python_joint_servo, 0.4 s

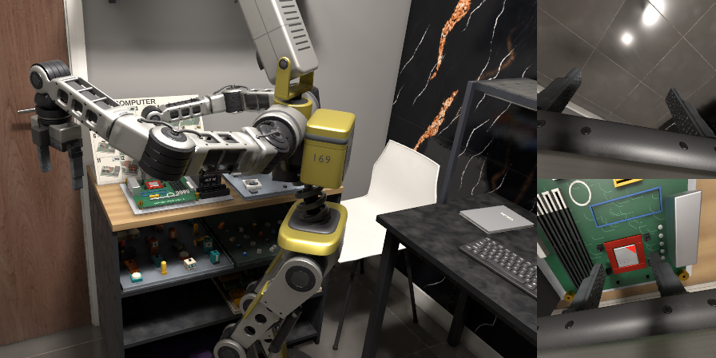R joints 77 27 -88 70 80 -82 90, 538 -160 65, 0 0 -100, 74 68 0, 58. L joints 122 68 -102 81 -81 109 -98, 432 444 332, 0 0 -100, -92 38 0, 110. Torso joints 407. Base. Camera -227 1270 798, 22 -88 -41, -96 -27 7
right.servo_j([1.338, 0.475, -1.539, 1.218, 1.402, -1.426, 1.578])
right.gripper.move(0.058)
left.servo_j([2.125, 1.181, -1.787, 1.421, -1.407, 1.897, -1.718])
left.gripper.move(0.110)
torso.move(0.407)
base.move(0.000, 0.000, 0.000)

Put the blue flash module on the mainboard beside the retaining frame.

right.servo_j([1.345, 0.478, -1.534, 1.223, 1.406, -1.437, 1.579])
